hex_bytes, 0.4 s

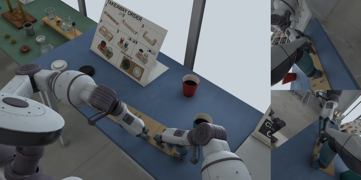R 133 1061 644, -7 100 6, -80 -9 59, 27, tips 24 26 131, 24 92 135, 8 54 93. L 4 1042 732, 21 90 39, -81 -6 58, 54, tips 22 -8 153, 21 -108 154, 8 -55 93. Base. Camera 1067, 0 73 68, 100 0 0

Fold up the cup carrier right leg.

7F57BC7E28D3802809C477FA7F28048008008008008008008008008008008008008D78008008007FD812809800800800800800800
